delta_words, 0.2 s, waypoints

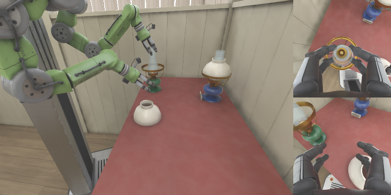R -18 324 736, 64 65 41, 49 7 -87, 77, tips 19 -47 147, 18 46 147, -18 46 147, -18 -46 147. L 28 199 968, 46 88 9, 21 -1 -98, 28, tips 19 23 145, 18 -21 145, -18 -24 146, -18 26 146. Base. Camera 1277, -2 49 87, 100 5 0

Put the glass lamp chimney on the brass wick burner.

R right 7 up 11 near 48 tipnear 5 cw 1 tipleft 7 open 1t500500500i500501500m500501500r500498500 L down 4 close 15t500496499i500507497m500512497r500486496 B500500500
